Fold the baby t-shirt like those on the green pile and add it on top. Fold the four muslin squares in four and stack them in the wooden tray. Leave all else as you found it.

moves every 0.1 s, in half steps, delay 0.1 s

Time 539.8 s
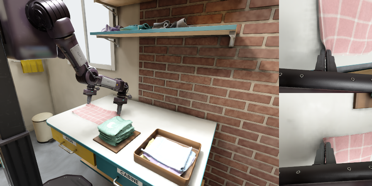C519 R462628496485596478445473421002e431539434 L388629546485596478446473420002e358513519

hold
hold
hold
hold
hold
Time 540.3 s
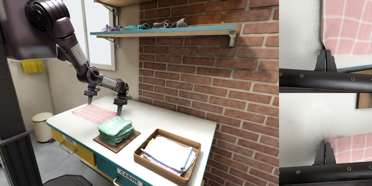C519 R462629496485597478445474420002e432538435 L389630547485597479445474420002e361515515

hold
R496496499
hold
hold
hold
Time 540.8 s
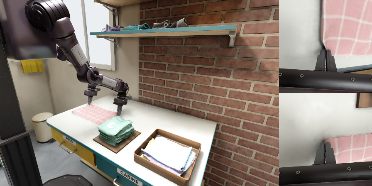C519 R462629497485597478445474420002e432538435 L389630547485597479446474420002e361515515

R499498498500500500514 L495494495500500500514
hold
hold
hold
hold
hold
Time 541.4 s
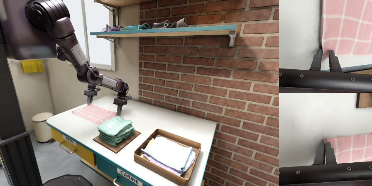C519 R462629497485597478445474420010e432538435 L389629547485597479446474420016e361515515

hold
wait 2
R502496500505500497503 L486504491503498497503e473494527
R505494505510500494508 L493496496508500494508e445484553
R507486512514500491500 L509474516515502489500e430480562
R512476521517500488518 L517464524518502486518
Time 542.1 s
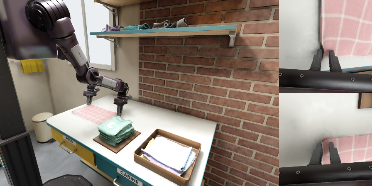C519 R463628498488598483445479419022e430540432 L389629548488598483445480419016e350512525

R512456517517500488500 L512450517515500487500
R506436508514500491514 L508434502512500491521
R490430490510500494500 L498428483510500494500
R475434476507500496512 L488434462507500496512
R465446465507500497500 L480446452505500495500
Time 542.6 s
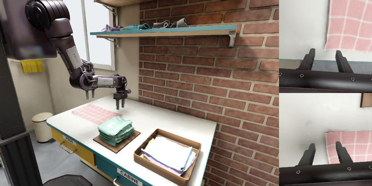C519 R464614500497600496444495418055e423545420 L390613550497600496444495417055e330503537

R458458461505500497511 L478458446503500497510
R452470460 L479468440502502499500
R448478459502500499505 L479476438502502499506
R453486463 L482486445
R462494469 L486494454
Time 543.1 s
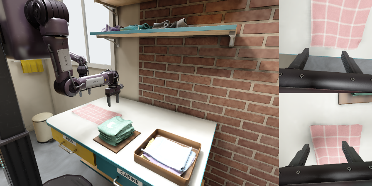C519 R451604489500600500443500417076e413547406 L384604535500600500443500418076e318501538

R477498482 L490498471500500500500
hold
hold
hold
hold
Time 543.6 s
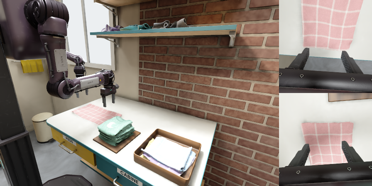C519 R447604487500600500443500418076e411547404 L383603530500600500443500418076e317501538

hold
R499498496
R499500494
R501500496
hold
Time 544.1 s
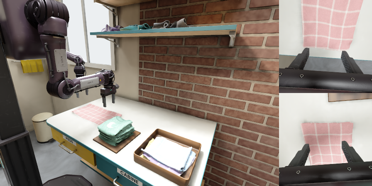C519 R447604486499600500443500418076e411547403 L383603530500600500443500418076e317501538

L501498496
hold
B500499502
L499498498 B499495510
B499490522
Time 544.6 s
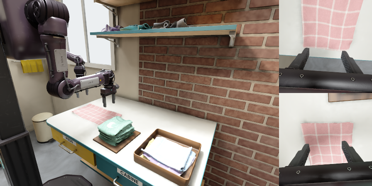C519 R447604487499600500444500417076e412547403 L383603530500600500444500417076e316501537

B498485534
B498480544
B498475553
B498472562
B498469568
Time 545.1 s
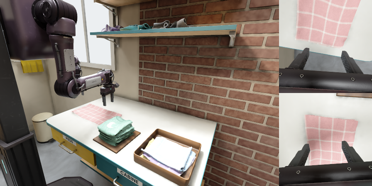C519 R444604493500600500456500410076e421547405 L374603526500600500456500410076e308501525

B498468572
B498467575
B498467575
B498467573
B498468570
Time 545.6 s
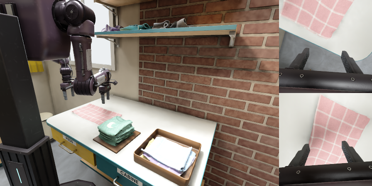C519 R436604504499600500482500402076e438547414 L360603517500600500482500402076e296501497

B498471565
B498474557
B498478548
B499483538
B499488527
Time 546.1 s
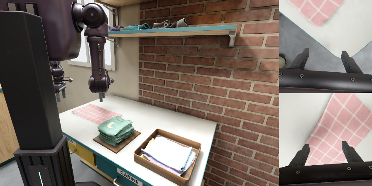C519 R428604512499600500506500400076e450547424 L350603506500600500506500400076e293501472

B499493515
hold
hold
hold
hold
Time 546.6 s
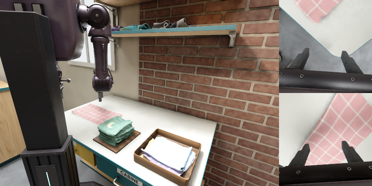C519 R425604513500600500512500401076e452547427 L348603504500600500511500401076e293501466

hold
hold
R502502500500494500500 L518502494500494500500
R501506504500486500500 L535506490500486498500
R502508509500478500500 L552508487503478497500
